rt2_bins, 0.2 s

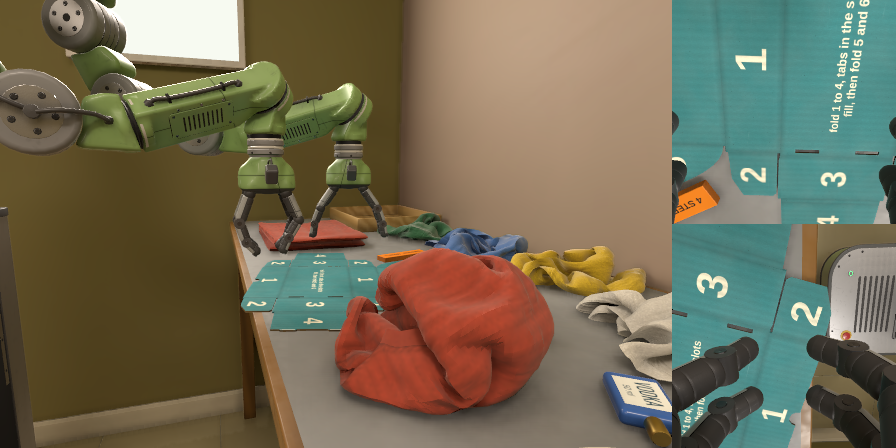R 405 -102 101, 0 0 -100, -100 1 0, 29, tips 18 -23 147, 18 22 147, -18 22 147, -18 -22 147. L 590 10 99, 0 0 -100, -96 28 0, 126, tips 18 74 147, 18 -74 147, -18 -74 147, -18 74 147. Base. Camera 318 -769 241, 30 94 -16, 95 -30 0

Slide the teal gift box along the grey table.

0 127 127 128 128 128 128 194 128 128 128 128 128 128 128 128 128 128 128 128 127 127 129 128 128 128 0 128 128 128 128 128 128 128 128 128 128 128 128 128 128 128
